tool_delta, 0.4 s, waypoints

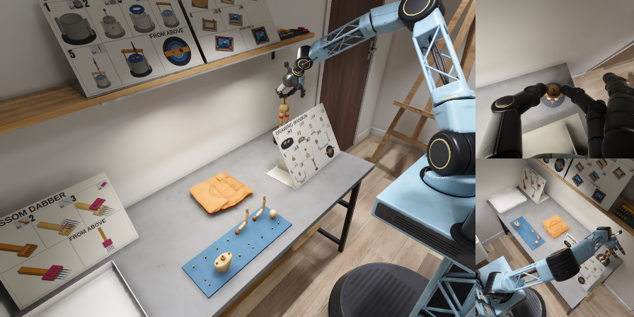R 233 582 1452, -22 83 52, 92 0 39, 25, tips 0 -27 176, 30 97 176, 0 21 178, -30 97 175. Base. Camera 880, -3 57 82, 100 6 0

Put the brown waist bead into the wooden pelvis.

R497500505500500500485t500506499i500500500m500492498r500499500 B500500500
